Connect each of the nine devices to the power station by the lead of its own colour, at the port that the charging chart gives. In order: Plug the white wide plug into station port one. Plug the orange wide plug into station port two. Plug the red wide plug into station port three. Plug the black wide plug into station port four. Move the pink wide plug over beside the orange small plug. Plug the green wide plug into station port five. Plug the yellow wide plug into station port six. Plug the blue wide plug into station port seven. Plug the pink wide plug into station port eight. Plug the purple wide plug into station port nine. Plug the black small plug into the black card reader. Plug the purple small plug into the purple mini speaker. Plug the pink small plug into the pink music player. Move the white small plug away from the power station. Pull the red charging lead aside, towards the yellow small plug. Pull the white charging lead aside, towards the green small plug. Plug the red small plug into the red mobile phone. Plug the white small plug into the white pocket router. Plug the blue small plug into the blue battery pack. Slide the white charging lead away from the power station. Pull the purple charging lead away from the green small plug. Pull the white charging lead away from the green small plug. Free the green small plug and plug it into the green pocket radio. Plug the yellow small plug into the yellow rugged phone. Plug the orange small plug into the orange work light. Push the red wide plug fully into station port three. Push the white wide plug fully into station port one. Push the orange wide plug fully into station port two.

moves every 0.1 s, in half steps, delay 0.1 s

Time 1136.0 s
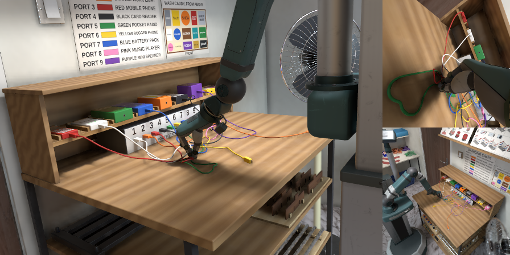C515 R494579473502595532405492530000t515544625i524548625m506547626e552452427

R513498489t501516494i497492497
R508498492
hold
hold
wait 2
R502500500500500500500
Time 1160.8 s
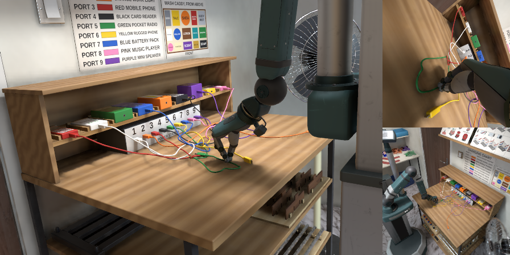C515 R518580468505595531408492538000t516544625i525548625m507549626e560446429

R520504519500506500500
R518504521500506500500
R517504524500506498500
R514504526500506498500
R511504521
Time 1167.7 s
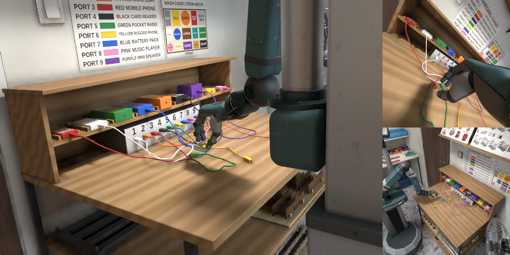C515 R503565461466589529459458581020t515529625i524564625m507564625e548446410

R523518544496530554500
R524520547497528557500
R524526547497526557500
R523530544497522555500
R520526536500516545500
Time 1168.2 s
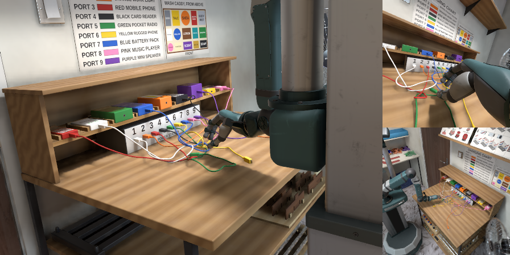C515 R507570473435565538504452588020t515529625i524564625m507564625e547465423

R514520526501510533500
R509510514500506518500
R505504505
hold
hold
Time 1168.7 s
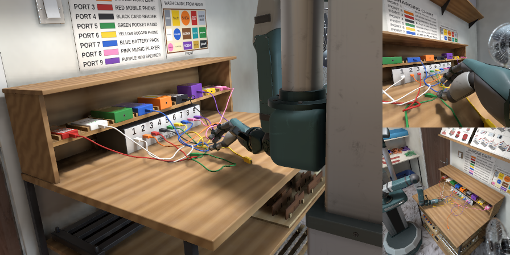C515 R509573478425551543519455587020t515529625i524564625m507564625e548473426

hold
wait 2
R489502504500498500500t500503499m500499500
R475508509500496500500t500508498i499497500m500496499
R462512514500494500500t500503499i499500500m500499499
R456516514500494500500t501508498i499496499m500496498
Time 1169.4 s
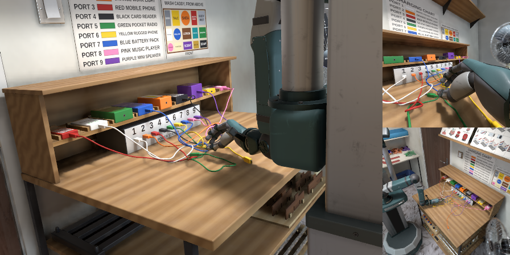C515 R505574479425551541517455588013t515534623i523563625m507562625e546475426

R458518513500494500500t500499501i500498500m500499501
R467520509500496500500t500502500i500498500m500498500
R480516506t501507498i500495499m499496499
R489510504500498500500t500501500i500499500m500499500
R496506501t499496501i501501500m500501501
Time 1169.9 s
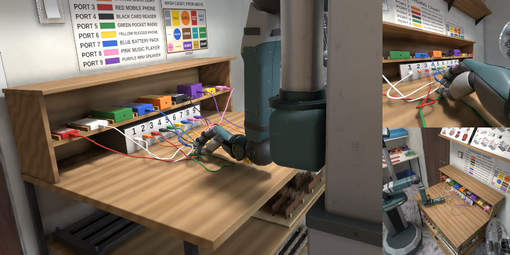C515 R497578481423551539514455588004t516540622i523558624m506558624e543480425

R500504502t499493502
R501506506i500502501
R502506509500500500500
R503506507
R501506504500500500500t500501500
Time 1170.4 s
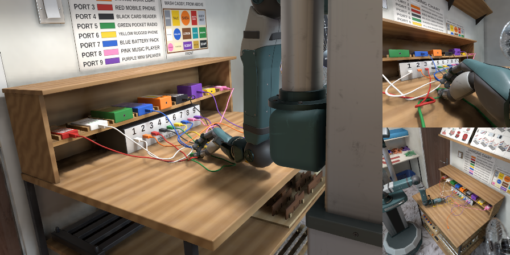C515 R497580483423551539515455588013t516533624i524561626m506560625e543481426

R501506502t500505499i500497499m500498499
Rt500508498i500495499m500496499
R502506500t500511497i499494498m500494498
Rt500511496i499495498m500494498
R500502500t499505498i500498499m500496498
